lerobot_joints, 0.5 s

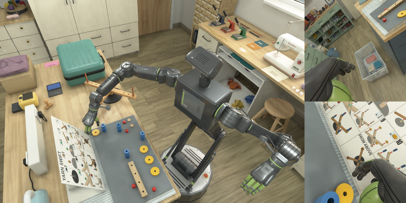R joints 87 63 -95 78 95 -46 -9, 577 -387 57, -2 0 -100, 93 36 -2, 63, tips 15 8 124, 24 86 125, 7 86 125, -10 40 66, -22 39 59. L joints 126 129 -81 127 101 -97 -9, 201 474 206, 0 1 -100, -98 17 0, 96, tips 15 12 123, 21 -106 124, 4 -106 125, -13 -107 122, -28 -104 102. Torso joints 454. Base. Camera 814 460 1150, -46 -52 -72, -75 66 0
{"right_j1.pos": 86.6, "right_j2.pos": 63.1, "right_j3.pos": -94.6, "right_j4.pos": 77.8, "right_j5.pos": 95.3, "right_j6.pos": -46.5, "right_j7.pos": -8.7, "right_grip.pos": 66, "right_thumb_x.pos": 14.9, "right_thumb_y.pos": 7.5, "right_thumb_z.pos": 124.4, "right_index_x.pos": 23.8, "right_index_y.pos": 85.8, "right_index_z.pos": 125.2, "right_middle_x.pos": 6.6, "right_middle_y.pos": 85.5, "right_middle_z.pos": 125.0, "right_ring_x.pos": -10.0, "right_ring_y.pos": 40.4, "right_ring_z.pos": 66.2, "right_little_x.pos": -21.5, "right_little_y.pos": 39.4, "right_little_z.pos": 59.3, "left_j1.pos": 126.2, "left_j2.pos": 128.9, "left_j3.pos": -80.8, "left_j4.pos": 127.1, "left_j5.pos": 101.4, "left_j6.pos": -97.1, "left_j7.pos": -9.0, "left_grip.pos": 100, "left_thumb_x.pos": 15.1, "left_thumb_y.pos": 12.0, "left_thumb_z.pos": 123.1, "left_index_x.pos": 21.1, "left_index_y.pos": -105.7, "left_index_z.pos": 124.2, "left_middle_x.pos": 4.0, "left_middle_y.pos": -106.2, "left_middle_z.pos": 125.3, "left_ring_x.pos": -12.5, "left_ring_y.pos": -106.9, "left_ring_z.pos": 121.5, "left_little_x.pos": -28.1, "left_little_y.pos": -104.4, "left_little_z.pos": 102.2, "t1.pos": 454.5, "forward.pos": 0.0, "left.pos": 0.0, "turn_left.pos": 0.0}

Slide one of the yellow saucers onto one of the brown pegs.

{"right_j1.pos": 85.4, "right_j2.pos": 63.1, "right_j3.pos": -94.6, "right_j4.pos": 77.7, "right_j5.pos": 95.2, "right_j6.pos": -45.3, "right_j7.pos": -9.0, "right_grip.pos": 66, "right_thumb_x.pos": 15.0, "right_thumb_y.pos": 7.4, "right_thumb_z.pos": 124.2, "right_index_x.pos": 23.7, "right_index_y.pos": 85.4, "right_index_z.pos": 125.3, "right_middle_x.pos": 6.6, "right_middle_y.pos": 85.6, "right_middle_z.pos": 124.9, "right_ring_x.pos": -10.1, "right_ring_y.pos": 40.0, "right_ring_z.pos": 65.8, "right_little_x.pos": -21.3, "right_little_y.pos": 39.4, "right_little_z.pos": 59.4, "left_j1.pos": 126.1, "left_j2.pos": 128.9, "left_j3.pos": -80.8, "left_j4.pos": 127.1, "left_j5.pos": 101.4, "left_j6.pos": -97.1, "left_j7.pos": -9.0, "left_grip.pos": 100, "left_thumb_x.pos": 15.1, "left_thumb_y.pos": 12.0, "left_thumb_z.pos": 123.1, "left_index_x.pos": 21.1, "left_index_y.pos": -105.6, "left_index_z.pos": 124.2, "left_middle_x.pos": 4.0, "left_middle_y.pos": -106.2, "left_middle_z.pos": 125.3, "left_ring_x.pos": -12.5, "left_ring_y.pos": -106.9, "left_ring_z.pos": 121.5, "left_little_x.pos": -28.1, "left_little_y.pos": -104.4, "left_little_z.pos": 102.2, "t1.pos": 454.5, "forward.pos": 0.0, "left.pos": -0.1, "turn_left.pos": 0.0}
